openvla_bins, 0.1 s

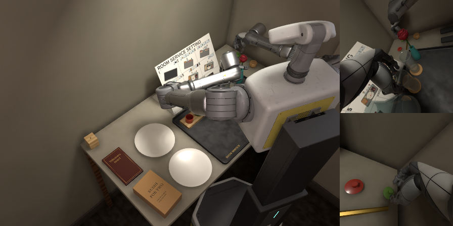R 453 -421 1914, 0 63 78, -42 -71 57, 35, tips 14 24 134, 25 75 135, 6 75 135, -11 75 132. L 309 -203 1604, -1 63 78, -10 77 -63, 52, tips 12 -13 134, 25 -81 136, 7 -81 136, -11 -74 132. Base. Camera 1282, 0 -63 -78

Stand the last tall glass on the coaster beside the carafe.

128 130 131 128 128 128 68 128 128 128 128 127 128 128 127 128 128 126 128 125 121 118 128 128 127 162 128 128 128 128 127 128 128 127 128 128 124 128 128 128 128
